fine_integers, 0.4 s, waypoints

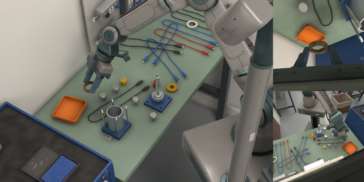R 462 456 140, -7 52 -85, -99 -10 2, 49. Base. Camera -678 629 1336, 65 -20 -74, -34 -94 -5
46172,45598,13973,-20106,18309,5923,4885,0,0,0

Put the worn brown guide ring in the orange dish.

48447,54337,7104,-19491,18753,5672,4498,-2,3,1
